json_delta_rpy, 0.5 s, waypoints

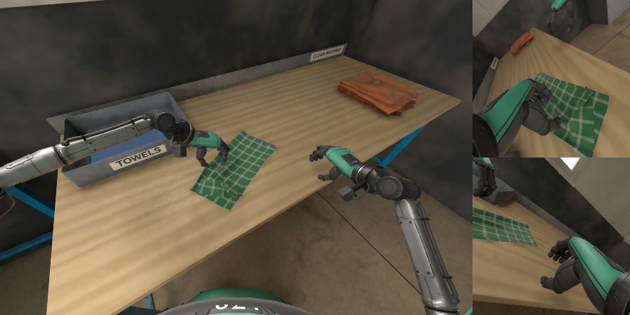R 475 -261 110, 39 18 -90, 86 26 43, 45, tips 15 17 124, 21 77 125, 4 77 125, -13 77 121, -28 79 110. L 501 74 104, -2 -6 -100, -41 91 -5, 40, tips 15 -21 124, 21 -75 125, 4 -78 125, -13 -78 122, -27 -80 109. Base. Head 0 45. Camera 106 1 568, 67 0 -74, 0 -100 0

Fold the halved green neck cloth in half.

{"right": {"position": {"x": 47.1, "y": 163.8, "z": -26.4}, "rotation": {"roll": 1.7, "pitch": 17.9, "yaw": -26.7}, "grip": 0.47, "thumb": {"thumb_x": 0.1, "thumb_y": -0.8, "thumb_z": 0.0}, "index": {"index_x": 0.0, "index_y": -0.4, "index_z": 0.0}, "middle": {"middle_x": 0.0, "middle_y": -0.4, "middle_z": 0.0}, "ring": {"ring_x": 0.0, "ring_y": -0.5, "ring_z": -0.1}, "little": {"little_x": 0.1, "little_y": -0.5, "little_z": -0.1}}, "left": {"position": {"x": 100.2, "y": -14.7, "z": -20.6}, "rotation": {"roll": -4.0, "pitch": 6.6, "yaw": 15.0}, "grip": 0.47, "thumb": {"thumb_x": -0.2, "thumb_y": 4.1, "thumb_z": 0.8}, "index": {"index_x": 0.2, "index_y": -1.4, "index_z": 0.2}, "middle": {"middle_x": 0.0, "middle_y": -0.2, "middle_z": -0.2}, "ring": {"ring_x": 0.0, "ring_y": 0.2, "ring_z": 0.0}, "little": {"little_x": 0.0, "little_y": 0.2, "little_z": 0.0}}, "base": {"forward": 0.0, "left": -0.1, "turn_left": 0.0}}
